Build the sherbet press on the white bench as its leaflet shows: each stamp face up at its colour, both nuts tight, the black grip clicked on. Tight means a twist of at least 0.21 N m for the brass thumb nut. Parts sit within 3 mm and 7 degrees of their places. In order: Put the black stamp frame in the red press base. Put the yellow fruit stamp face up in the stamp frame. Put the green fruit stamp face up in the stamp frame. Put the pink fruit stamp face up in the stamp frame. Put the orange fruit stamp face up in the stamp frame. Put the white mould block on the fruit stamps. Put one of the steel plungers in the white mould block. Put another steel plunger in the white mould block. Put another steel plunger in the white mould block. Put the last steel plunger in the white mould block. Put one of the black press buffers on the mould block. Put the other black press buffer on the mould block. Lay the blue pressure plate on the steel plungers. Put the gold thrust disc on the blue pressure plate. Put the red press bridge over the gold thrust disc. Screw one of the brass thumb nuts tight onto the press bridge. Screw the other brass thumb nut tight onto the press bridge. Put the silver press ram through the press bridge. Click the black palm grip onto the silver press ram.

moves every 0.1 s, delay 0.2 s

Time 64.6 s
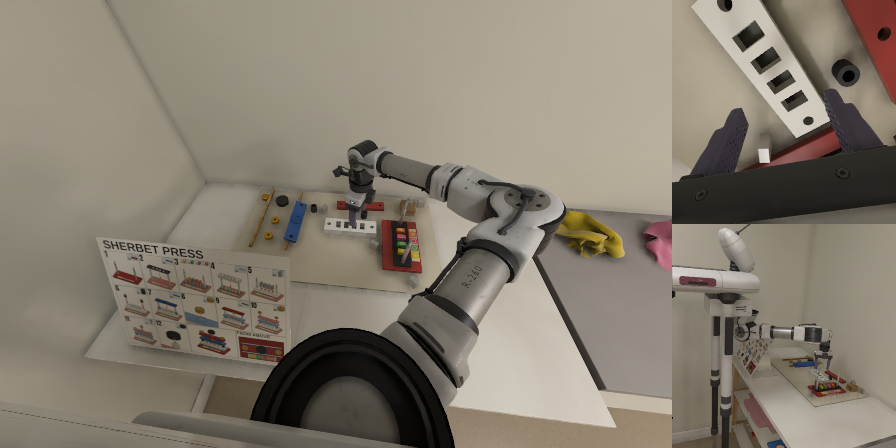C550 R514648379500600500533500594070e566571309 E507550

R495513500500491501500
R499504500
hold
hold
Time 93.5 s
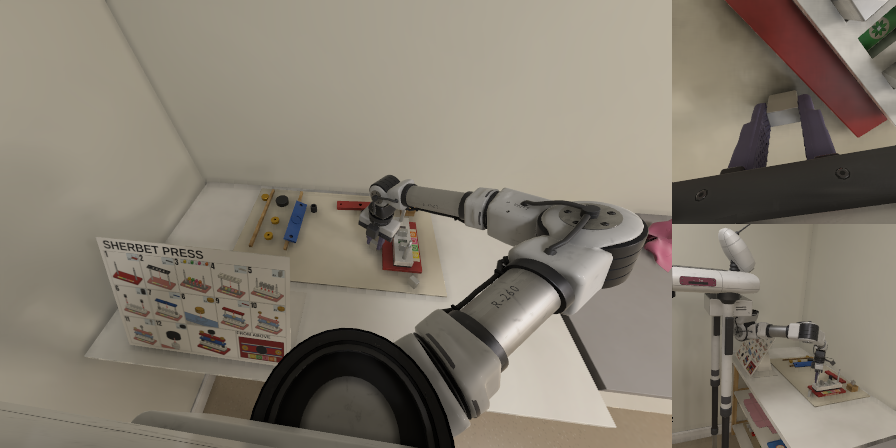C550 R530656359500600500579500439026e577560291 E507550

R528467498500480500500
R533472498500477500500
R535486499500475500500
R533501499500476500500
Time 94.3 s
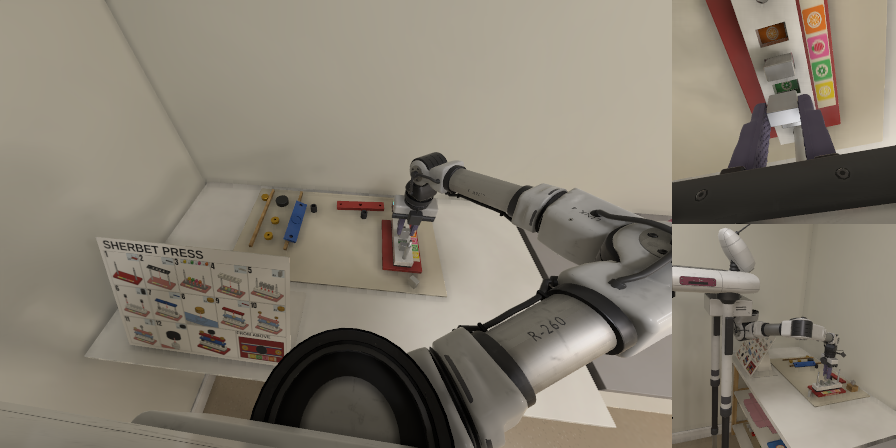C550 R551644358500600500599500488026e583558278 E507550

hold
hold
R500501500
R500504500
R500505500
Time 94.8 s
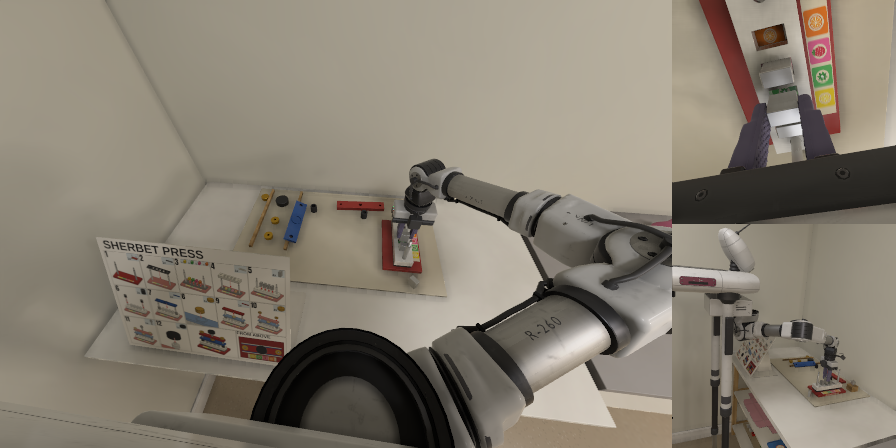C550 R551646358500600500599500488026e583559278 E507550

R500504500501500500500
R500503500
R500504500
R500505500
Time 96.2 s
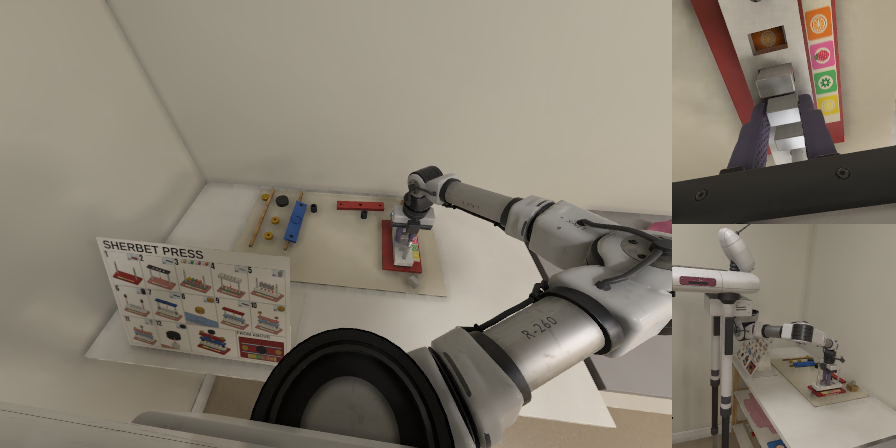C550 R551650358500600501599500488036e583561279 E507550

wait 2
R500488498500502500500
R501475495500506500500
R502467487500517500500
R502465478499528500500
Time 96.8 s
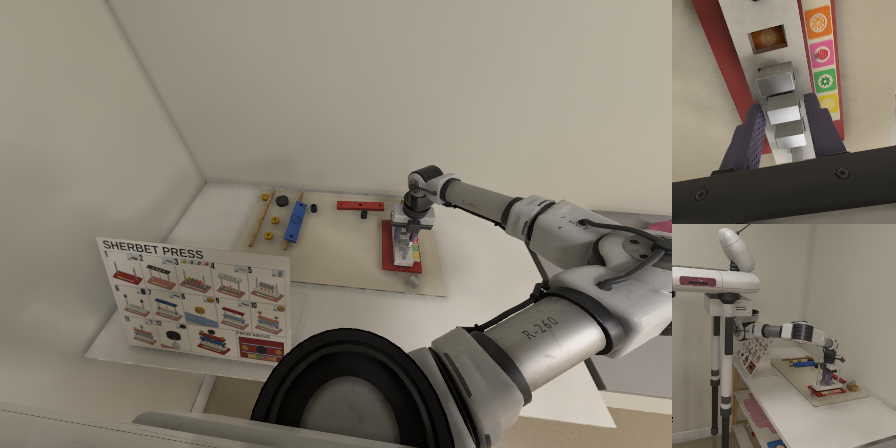C550 R551647357500600501599500486036e583558277 E507550

R504467471499534500500e504482468
R504471467499534500507e508495462
R505479462499532500500e510506458
R505489458500527500500e507503455
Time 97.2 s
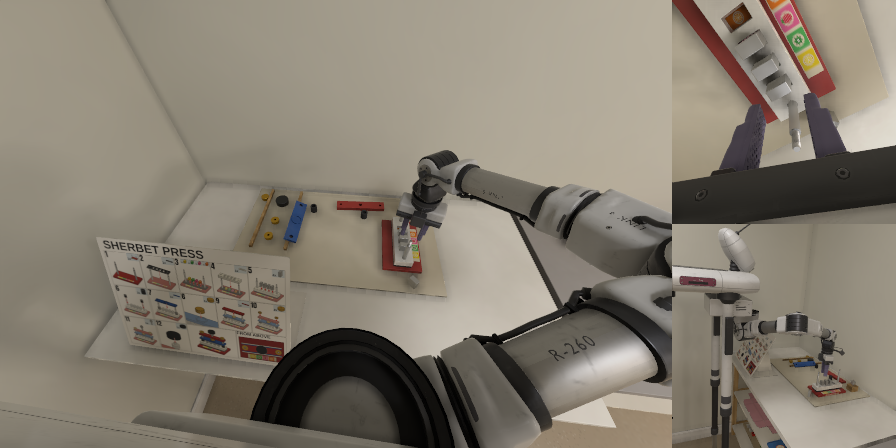C550 R553632347500600500584500446036e585550264 E507550

R504510462500516501500
R503529469
R502541481499501500500
R501543490
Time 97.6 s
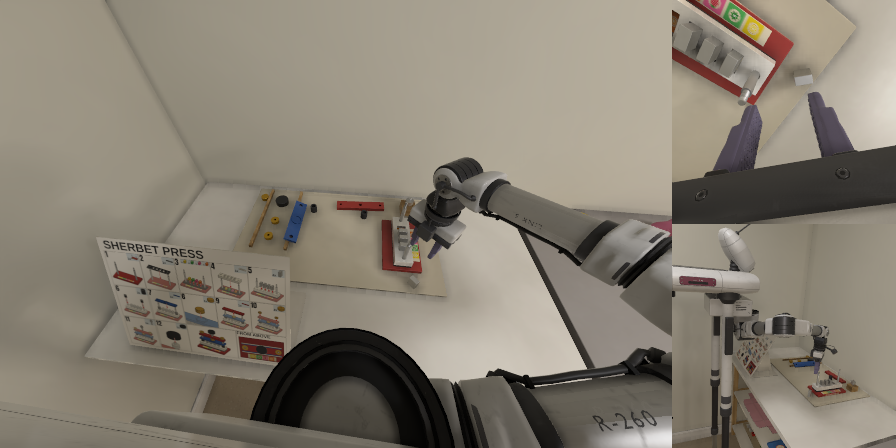C550 R555632331500600501563500422043e588553248 E507550

R500537495
R500528498
R500515500
hold
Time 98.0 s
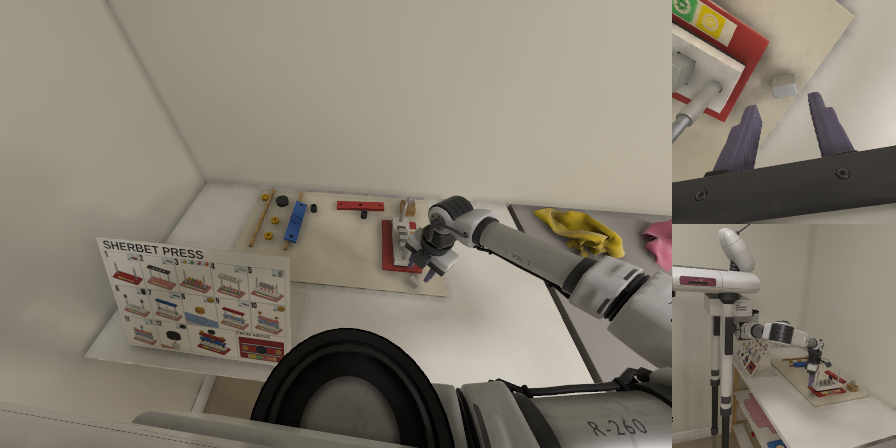C550 R555649326500600500563500422043e589561249 E507550

hold
hold
R500507500500502500500
R500514500500504500500
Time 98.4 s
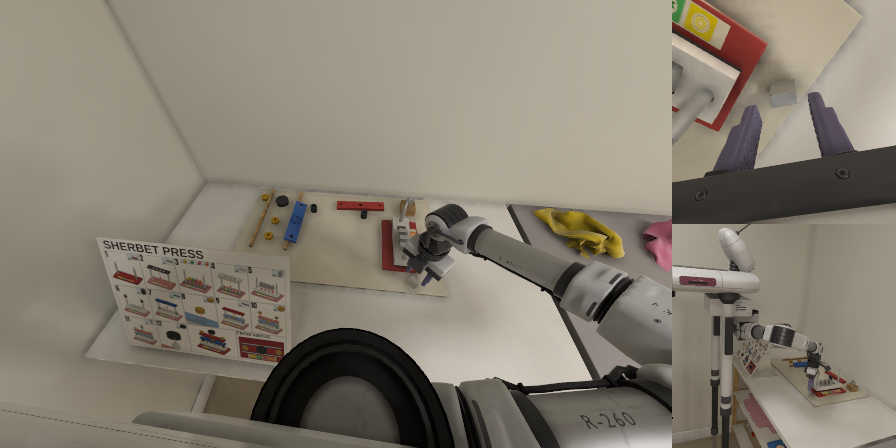C550 R555651326500600500563500422043e589561249 E507550

R500516500
R500513500500501500500
R500510500
R500508500
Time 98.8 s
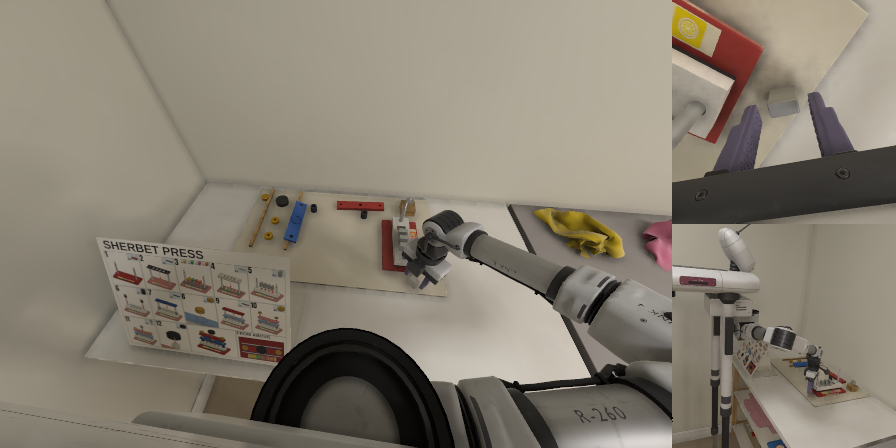C550 R555657326500600500560500420043e590565250 E507550

hold
hold
R500500500500500500460
R500500500500500500460
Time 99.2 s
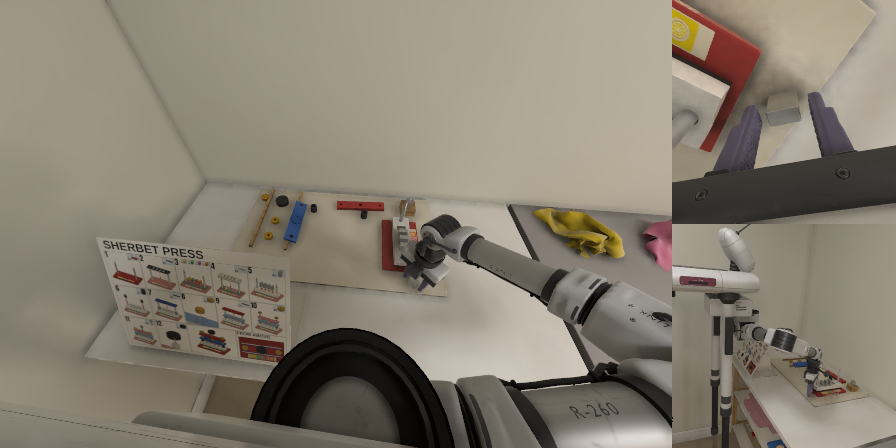C550 R555659326500600500559500420043e590566251 E507550

R500500500500500500460
hold
hold
R500500500500500500466
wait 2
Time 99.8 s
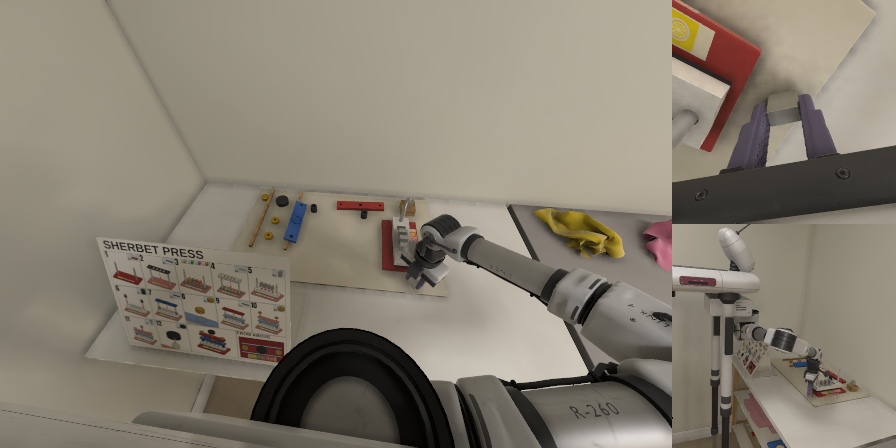C550 R555659326500600500559500420026e590566251 E507550

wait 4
R500485500
R500468500
R501455502500499500500
R500449506500497500500
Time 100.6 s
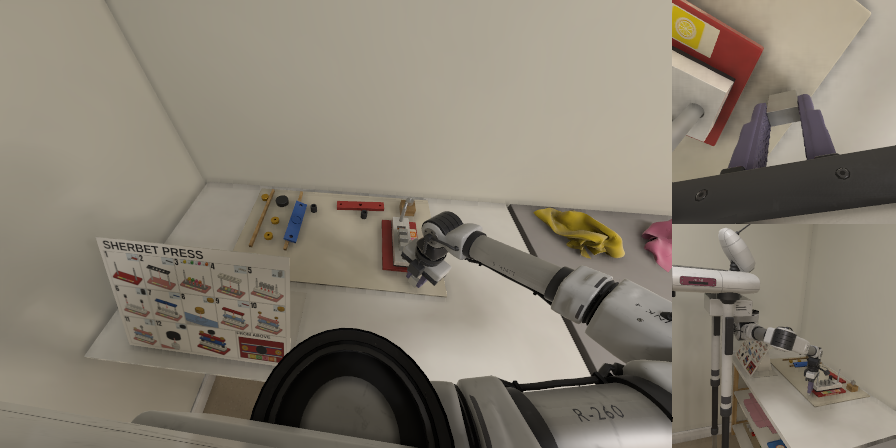C550 R555653326500600500559500420026e589562249 E507550

R499447512500494500500e494478501
R499450520500490500500
R499458532500484501500
R498469542499479500500
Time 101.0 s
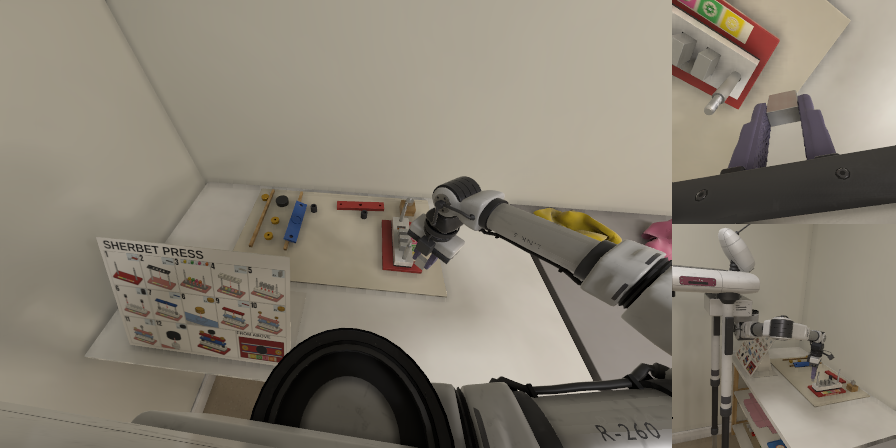C550 R555630331500600500567500426026e587552250 E507550

R498486549500475500500
R498501553500473500500
R498516551500474500500
R498527548501476499500
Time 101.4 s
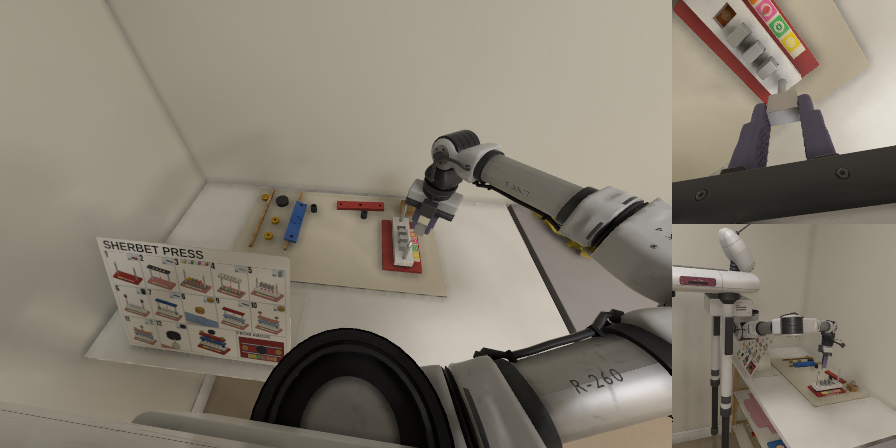C550 R554623352499600499589500454026e585553268 E507550

R498537540501480499500
R498542531501484500500
R499540519501490500500
R500532508501495500500
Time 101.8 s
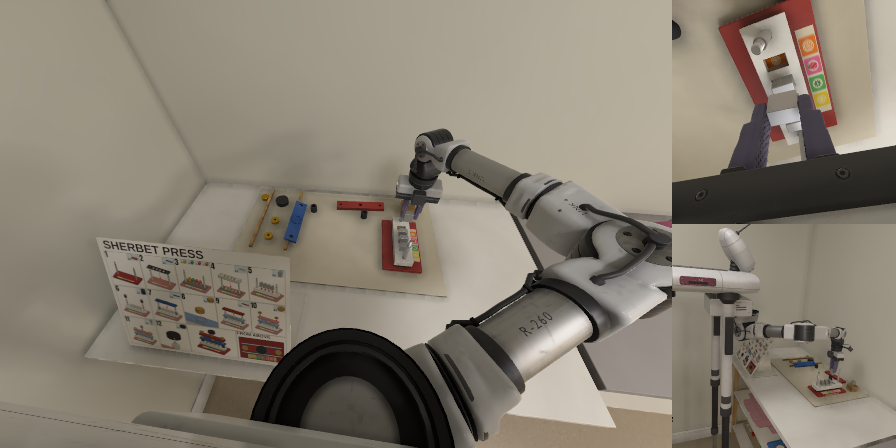C550 R553637370499600499599501484026e581564285 E507550

R501518502
hold
hold
R500500499
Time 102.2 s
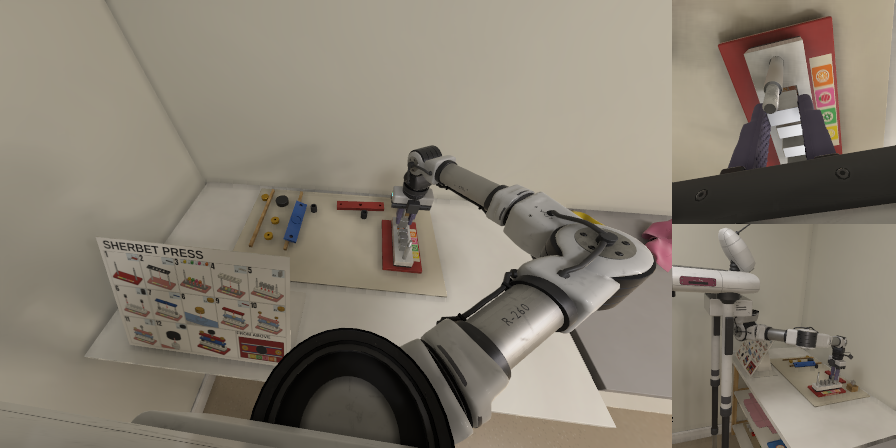C550 R553646372499600500599501488026e580569288 E507550

hold
R500502500
R500505500501500499500
R500505500
R500504499
R500504500
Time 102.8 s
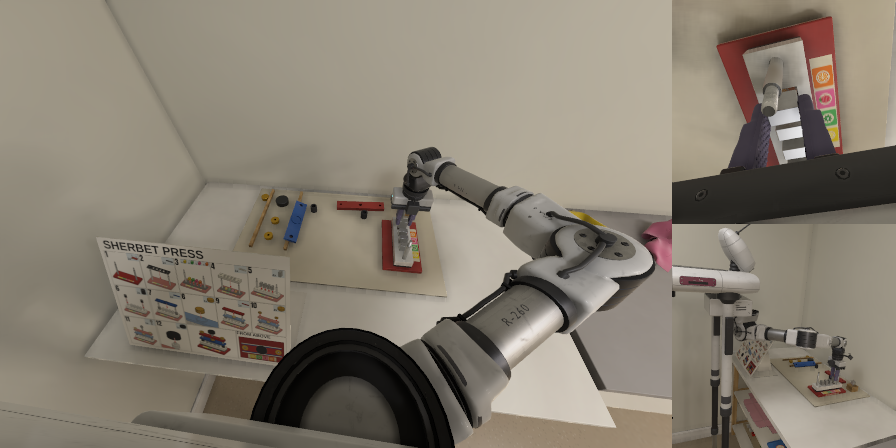C550 R553647372500600501599500488026e581570288 E507550

R500505500
R500505500
R500505500
hold
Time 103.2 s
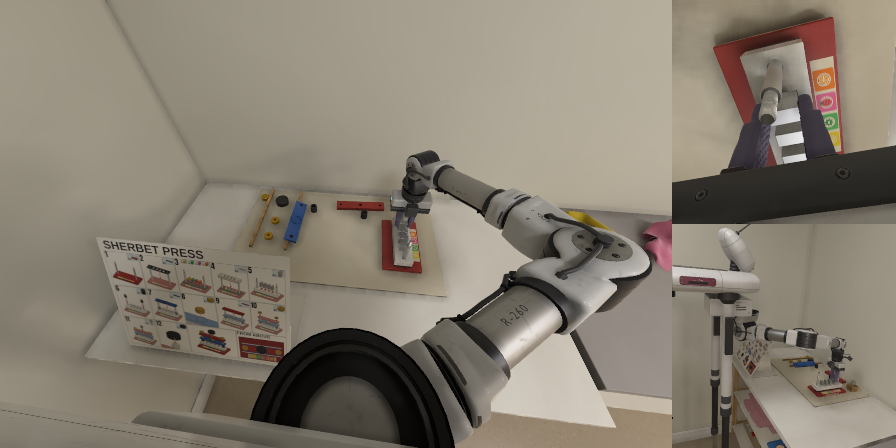C550 R553649372500600501599500488026e581571288 E507550

hold
R500500500500500500510
hold
hold
hold
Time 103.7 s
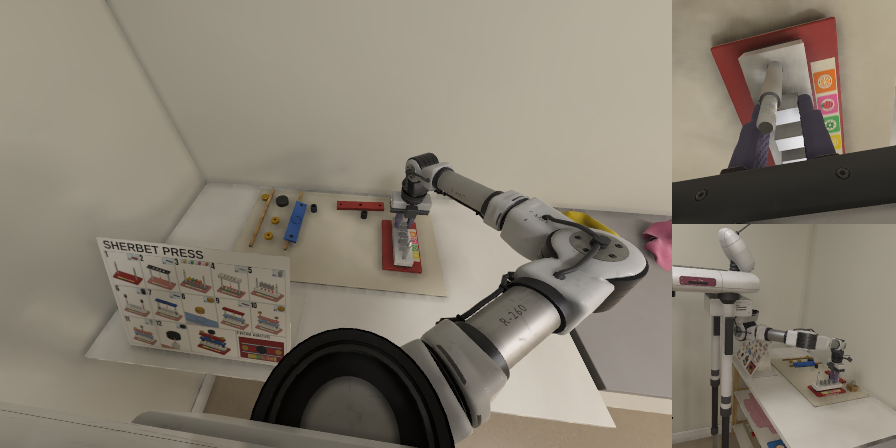C550 R553650372500600501599500488026e581571288 E507550

hold
hold
R500487500
R499472501
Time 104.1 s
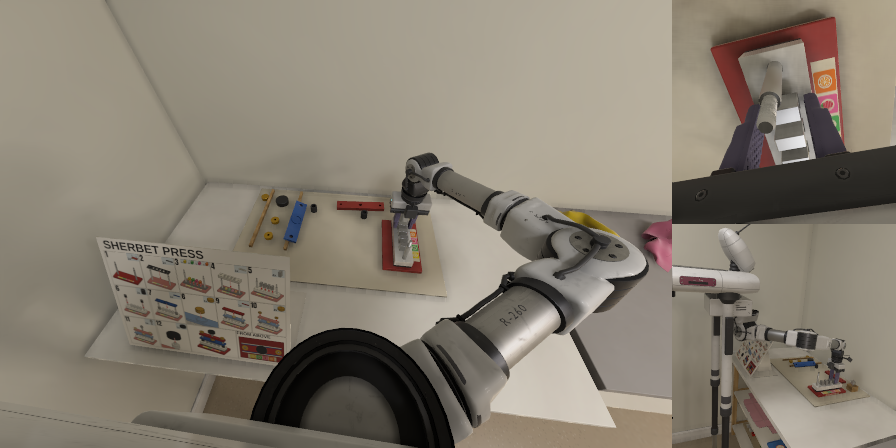C550 R553650372500600501599500488036e581571288 E507550

R497459503
R492454506
R482459514
R473472522500500501504
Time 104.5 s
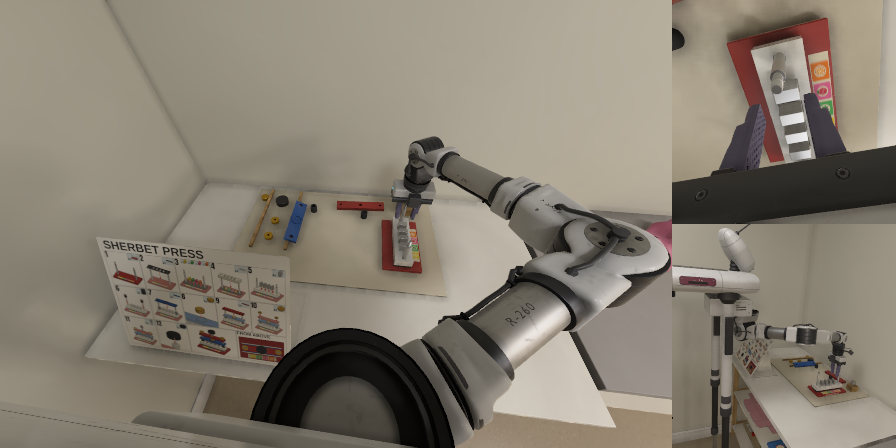C550 R551634373500600501599500488036e580563288 E507550

R467494527
R465515528499499500500
R466529526
R470535523
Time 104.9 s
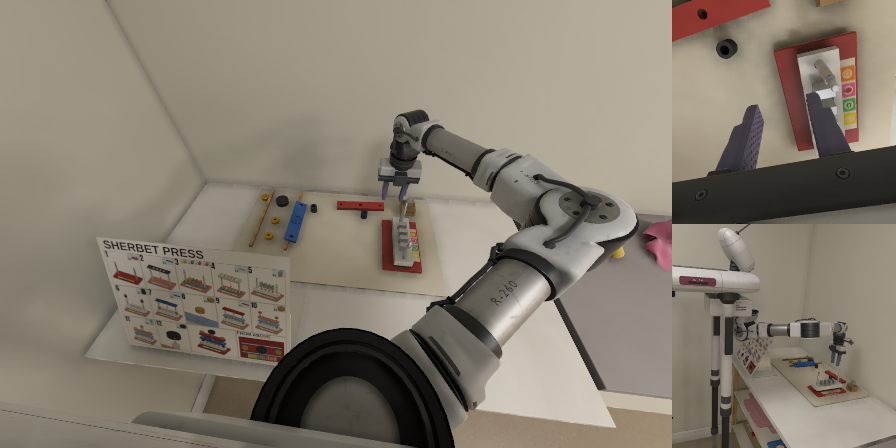C550 R538630384499600500599501489040e571562301 E507550

R474539520
R478541517
R485536511
R493527506
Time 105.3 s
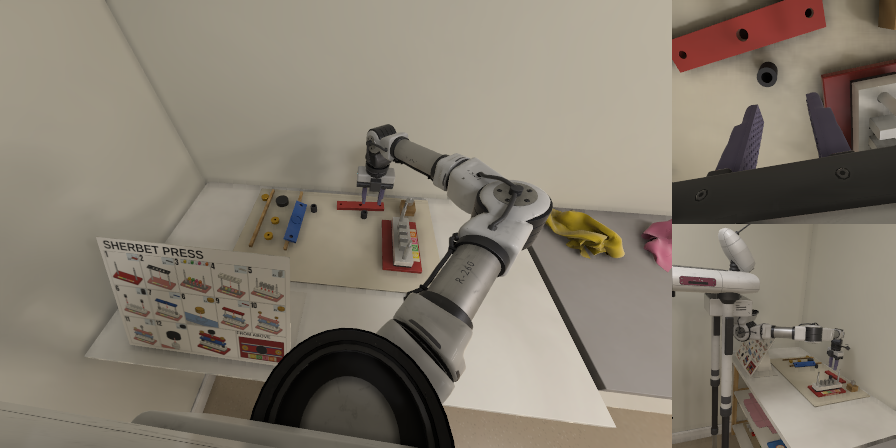C550 R526647393499600500599501489040e562572312 E507550

R498515502
R500505500500499500500
R500500500
hold
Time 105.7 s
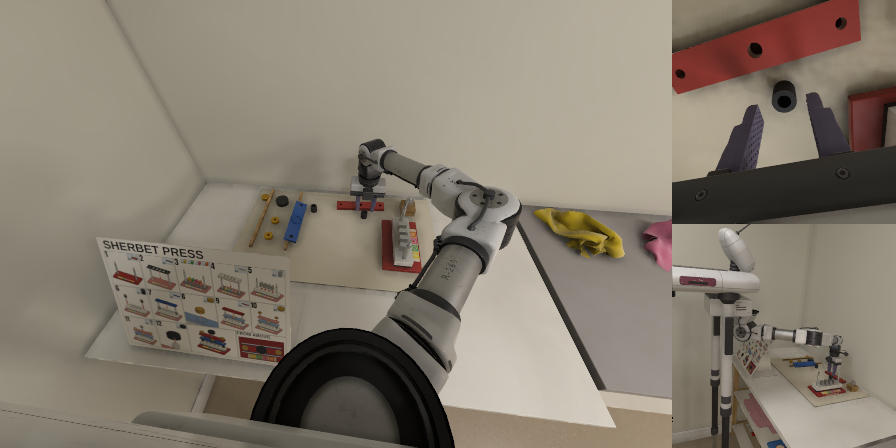C550 R524654394500600500599500489040e560576314 E507550

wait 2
R500504500
R500509500
R500513500
R500513500
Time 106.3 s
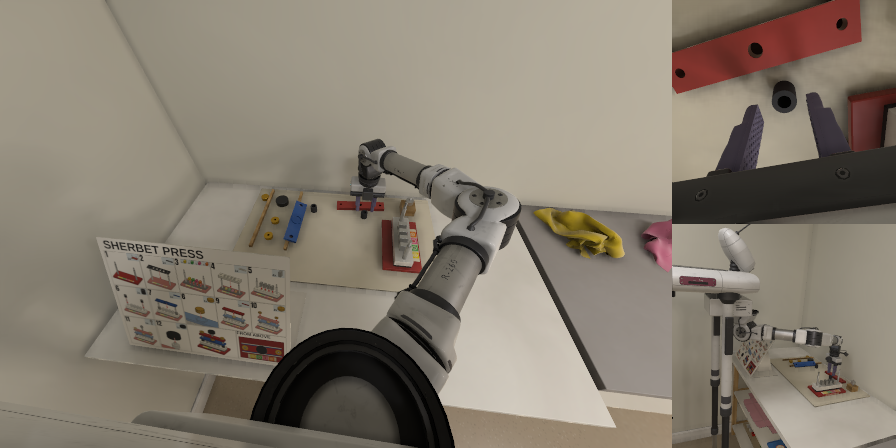C550 R524655395500600500599500490040e560577315 E507550

R500511500
R500507500
R500504500
hold
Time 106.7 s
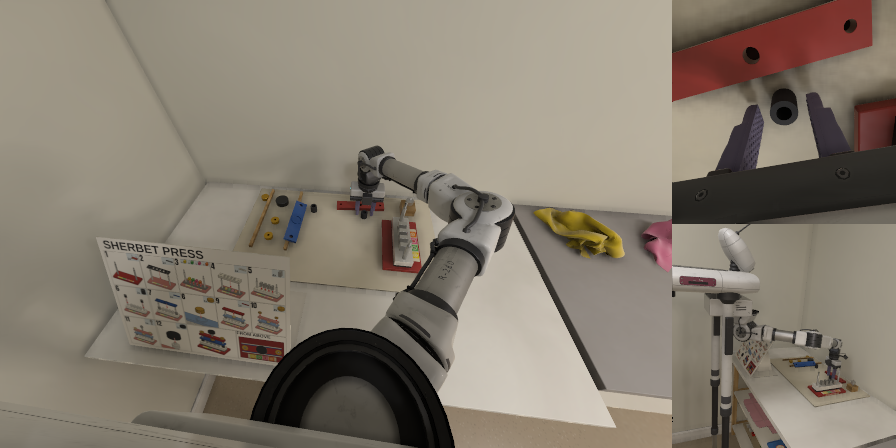C550 R524660395499600500599501490040e560579315 E507550

hold
R500499500500500500460
hold
R500500500
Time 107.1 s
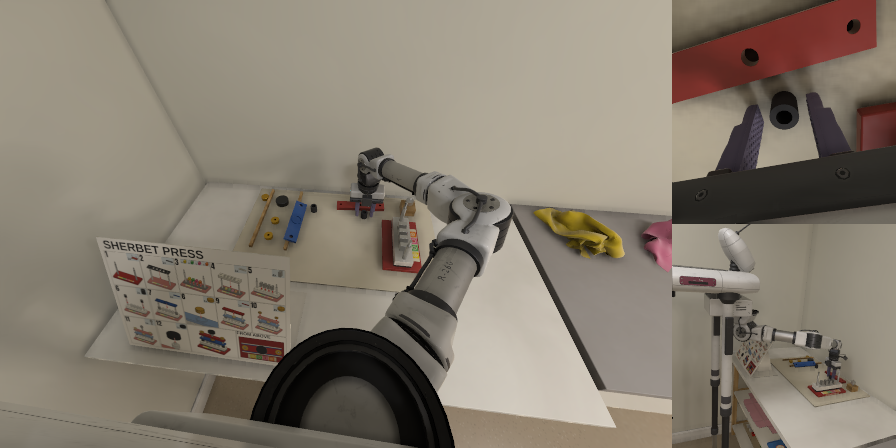C550 R524661394499600500599500490040e560579315 E507550

hold
hold
hold
hold
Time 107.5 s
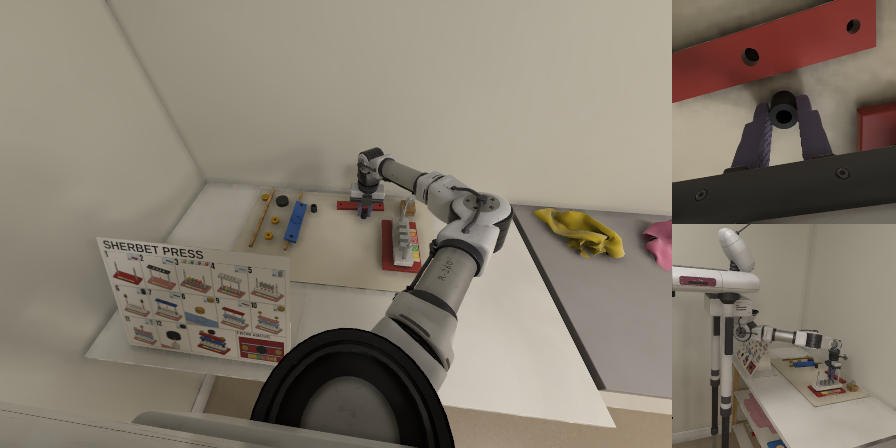C550 R524661395499600500599501490023e560579315 E507550

hold
R501488498
R503474495
R507464488
R510461479e519480480
R514462472500500500500
